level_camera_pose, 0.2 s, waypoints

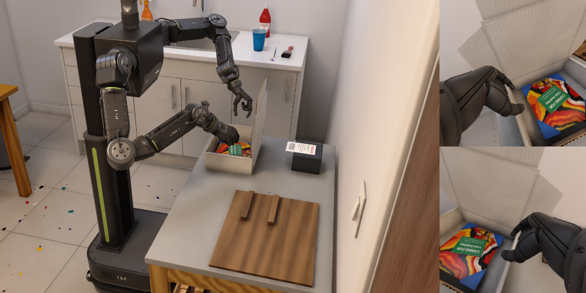R 55 807 1397, 15 88 45, 97 -3 -25, 23, tips 12 15 104, 13 64 106, 6 37 62, -8 34 56, -18 33 50. L 112 805 1615, -14 90 -42, -97 -5 22, 23, tips 13 -15 104, 13 -64 105, 5 -37 63, -8 -33 56, -18 -33 50. Base. Camera 1763, 1 51 86, 100 -2 0
R514702599515588545597497475023t500500500i500500500m500500500r500500500l500500500 L528701654486590458403495522023t500500500i500500500m500500500r500500500l500500500 B500500500

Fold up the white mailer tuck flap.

R513693594515570570593513467023 L529692660481570431402486513023l500500499
